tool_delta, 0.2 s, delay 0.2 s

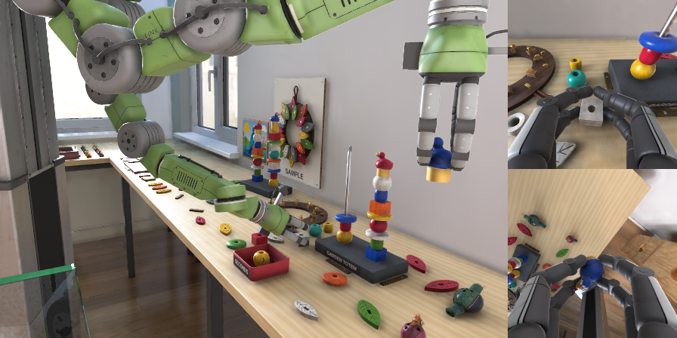R 230 83 457, 0 100 0, -42 0 -91, 17, tips 19 -15 144, 18 18 145, -18 12 144, -18 -17 145. L 140 398 982, 78 50 38, 44 0 -90, 0, tips 18 8 143, 18 -7 142, -18 -23 146, -18 22 146. Base. Camera 1191, 0 22 98, 100 -1 0

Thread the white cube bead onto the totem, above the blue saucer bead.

R500500500500500500485t500506498i500483493m500493497r501514494 L545502474501501500500t500499499i500501499m500515495r500485495 B500500500
